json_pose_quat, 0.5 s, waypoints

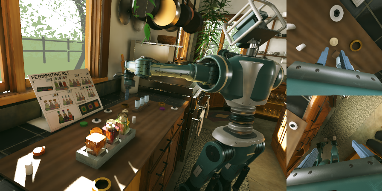R 364 -202 254, 0 0 -100, 0 -100 0, 110. L 478 464 122, 0 0 -100, 92 -38 0, 36. Base. Camera -576 888 476, 85 -44 -28, -43 -90 11
{"right": {"position": [0.364, -0.202, 0.254], "rotation": [0.000, -1.000, 0.000, 0.000], "gripper": 0.110}, "left": {"position": [0.478, 0.464, 0.122], "rotation": [0.001, 0.832, 0.555, 0.001], "gripper": 0.036}, "base": [0.000, 0.000, 0.000]}

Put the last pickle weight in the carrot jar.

{"left": {"position": [0.478, 0.467, 0.043], "rotation": [0.000, 0.832, 0.555, 0.000]}}
